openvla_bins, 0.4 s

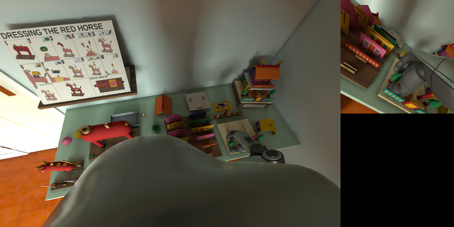R 378 181 783, -1 42 91, -20 -89 41, 40, tips 19 27 148, 31 85 150, 8 86 150, -14 50 75. Base. Head -19 60. Camera 840, 0 -49 -87

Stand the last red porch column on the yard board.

128 115 105 128 128 128 89 128 128 128 128 128 128 128 128 128 128 127 129 128 128 128 128 128
